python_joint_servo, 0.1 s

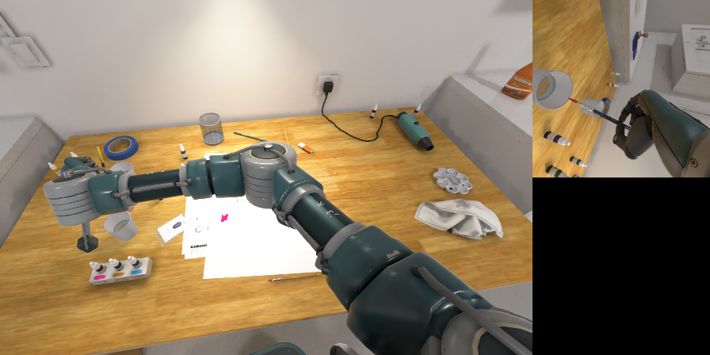R joints 73 -6 -88 80 14 -70 11, 605 247 172, 74 -32 -59, 39 92 -1, 0, tips 18 36 106, 19 53 108, 7 44 64, -11 42 58, -22 41 52. Torso joints 677. Base. Head -17 50. Camera 128 -23 614, 61 -19 -77, -29 -96 0
arm.servo_j([1.279, -0.110, -1.533, 1.394, 0.238, -1.214, 0.186])
arm.gripper.move(0.000)
arm.move_thumb(0.018, 0.036, 0.106)
arm.move_index(0.019, 0.053, 0.108)
arm.move_middle(0.007, 0.044, 0.064)
arm.move_ring(-0.011, 0.042, 0.058)
arm.move_little(-0.022, 0.041, 0.052)
torso.move(0.677)
base.move(0.000, 0.000, 0.000)
head.move(-0.297, 0.871)

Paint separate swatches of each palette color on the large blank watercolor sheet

arm.servo_j([1.227, -0.119, -1.565, 1.385, 0.178, -1.205, 0.223])
arm.move_thumb(0.018, 0.040, 0.104)
arm.move_index(0.020, 0.050, 0.106)
arm.move_ring(-0.011, 0.043, 0.058)
arm.move_little(-0.021, 0.041, 0.052)
